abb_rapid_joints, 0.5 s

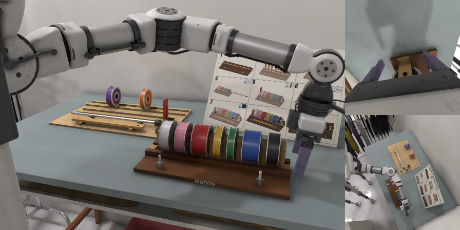R joints 18 97 106 71 77 84 -5, 617 -469 51, -1 12 -99, -99 -13 0, 104. Torso joints 608. Base. Camera -62 -500 383, 83 45 -33, 47 -88 -2
MoveAbsJ [18.4,97.1,106.0,71.2,77.4,84.3,-4.8], vmax, fine, tool0;
g_MoveTo 104.1;
Set_torso [608.4];
Set_base [0.0,0.0,0.0];

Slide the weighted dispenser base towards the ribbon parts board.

MoveAbsJ [24.7,94.3,108.7,61.8,77.2,88.8,-1.9], vmax, fine, tool0;
g_MoveTo 51.6;
Set_base [-0.2,0.0,0.0];
